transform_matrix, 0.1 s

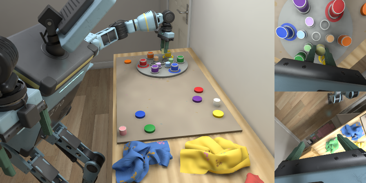R 342 -403 1125, 0 0 -100, 0 100 0, 110. L 375 713 905, -9 -11 -99, -75 66 -1, 29. Base. Camera 700 -668 1484, -30 79 -53, 95 32 -6
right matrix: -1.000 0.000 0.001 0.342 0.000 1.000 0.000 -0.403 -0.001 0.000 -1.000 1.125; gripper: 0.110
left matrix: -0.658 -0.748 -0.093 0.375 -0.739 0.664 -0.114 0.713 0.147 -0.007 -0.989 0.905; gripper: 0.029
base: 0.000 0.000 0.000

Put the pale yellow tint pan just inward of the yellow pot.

right matrix: -1.000 -0.001 0.000 0.342 -0.001 1.000 0.000 -0.403 0.000 0.000 -1.000 1.125
left matrix: -0.643 -0.761 -0.086 0.379 -0.754 0.649 -0.103 0.728 0.135 -0.001 -0.991 0.882; gripper: 0.000
